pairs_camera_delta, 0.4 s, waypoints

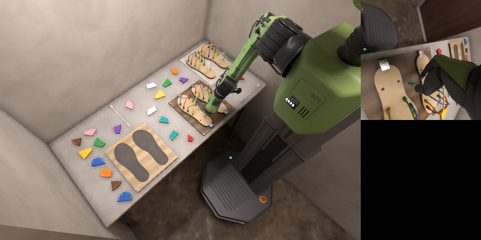R 157 -74 1239, -23 -3 97, -33 94 -5, 8, tips 15 30 124, 16 63 125, 6 43 75, -10 40 66. Base. Camera 1105, 1 -49 -87

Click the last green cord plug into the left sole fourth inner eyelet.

position x=+0 y=+2 z=+13 rotation rx=+1.3 ry=-2.4 rz=-2.8 grip=-6 thumb thumb_x=+0 thumb_y=+3 thumb_z=+0 index index_x=+0 index_y=-2 index_z=+0 middle middle_x=+0 middle_y=+0 middle_z=+0 ring ring_x=+0 ring_y=+1 ring_z=+1 | base forward=+0 left=+0 turn_left=+0.0
